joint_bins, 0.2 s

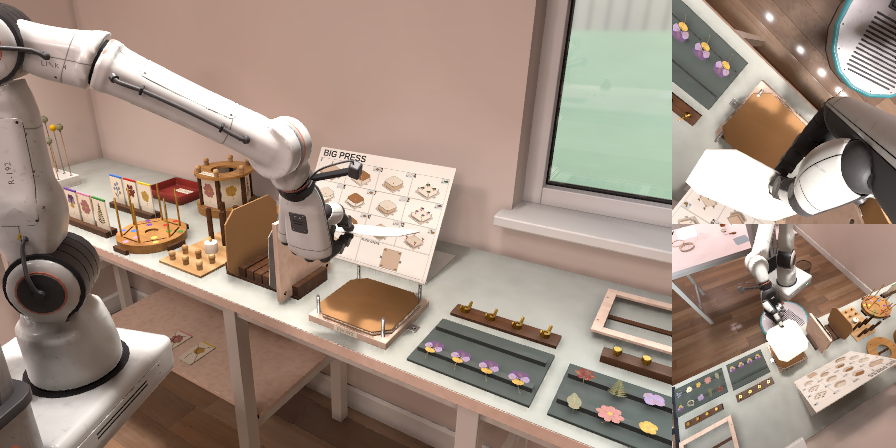R joints 65 -7 126 21 55 91, 399 -398 233, 91 -19 -37, -35 9 -93, 0, tips 21 57 176, 23 75 179, 9 63 89, -14 60 80, -31 59 73. Torso joints 477. Base. Camera -535 -654 664, 88 26 -39, 28 -96 -2

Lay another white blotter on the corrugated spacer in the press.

139 138 152 186 105 96 0 128 128 128 128 128 128 128 128 128 128 128 128 128 128 128 128 128 128 128
